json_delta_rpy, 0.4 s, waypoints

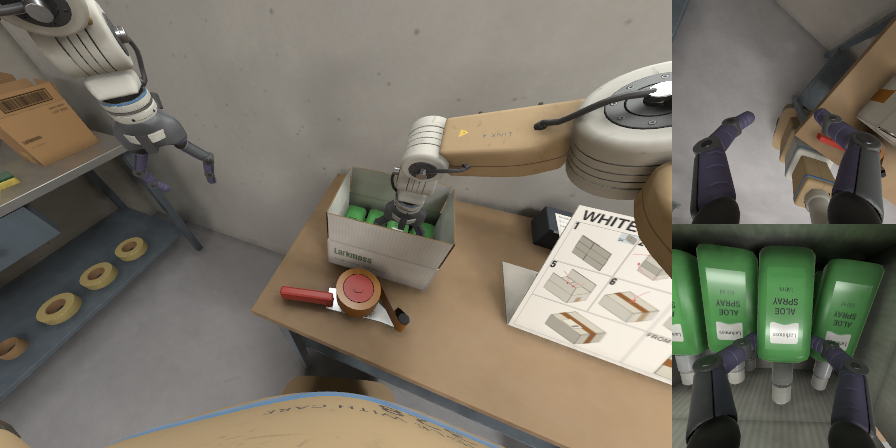R 488 -130 83, 17 -5 -98, -26 -97 0, 54, tips 0 -36 146, 0 35 146. L 441 334 280, 16 7 -98, 38 -92 0, 70, tips 0 44 146, 0 -43 146. Base. Head 4 48. Camera 97 7 562, 66 5 -75, 7 -100 0

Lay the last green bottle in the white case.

{"right": {"position": {"x": 0.1, "y": -0.1, "z": -0.3}, "rotation": {"roll": 0.3, "pitch": 0.1, "yaw": -0.3}, "grip": 0.47, "thumb": {"thumb_x": 0.0, "thumb_y": -3.7, "thumb_z": 0.0}, "index": {"index_x": 0.0, "index_y": 3.1, "index_z": 0.0}}, "left": {"position": {"x": 12.1, "y": -32.0, "z": -6.6}, "rotation": {"roll": -5.2, "pitch": 0.8, "yaw": -4.9}, "grip": 0.31, "thumb": {"thumb_x": 0.0, "thumb_y": -17.7, "thumb_z": 0.1}, "index": {"index_x": 0.0, "index_y": 16.9, "index_z": 0.1}}, "base": {"forward": 0.3, "left": 0.6, "turn_left": 0.0}}
